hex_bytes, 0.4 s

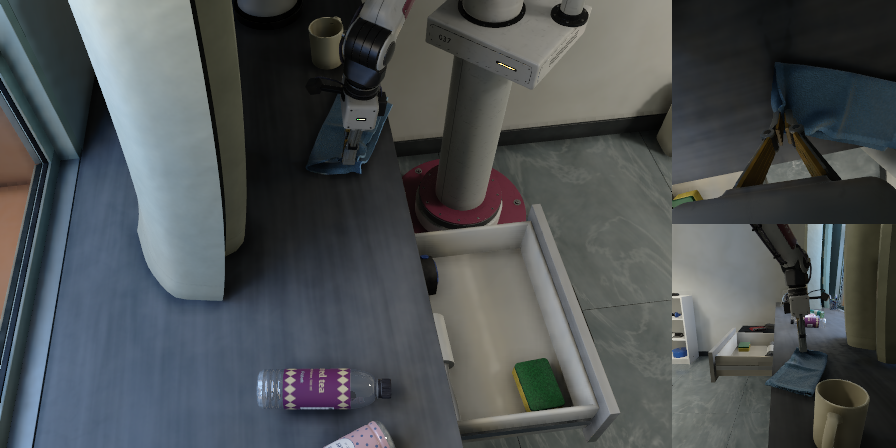R -6 994 916, -14 99 -1, -7 0 100, 4. Camera 1179, -3 80 60, 100 3 0

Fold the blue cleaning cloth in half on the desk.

7F17EC875800800800FDB
